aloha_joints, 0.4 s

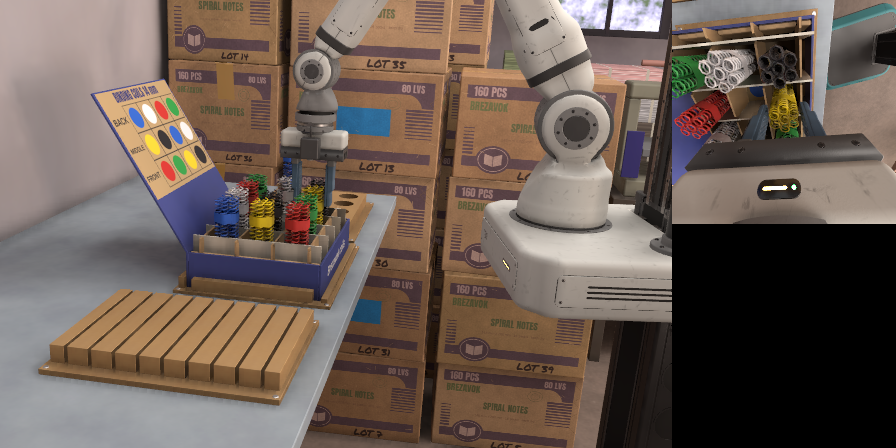R joints 12 23 124 0 33 88, 475 -89 124, 0 0 -100, -98 19 0, 45. Torso joints 544. Base. Camera 458 1178 447, -2 -96 -28, -100 1 4
[0.214, 0.410, 2.165, 0.005, 0.568, 1.539, 0.41, 0.544, 0.000, 0.000, 0.000]

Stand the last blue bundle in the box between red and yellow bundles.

[0.253, 0.321, 2.112, 0.005, 0.710, 1.500, 0.48, 0.544, 0.000, 0.000, 0.000]
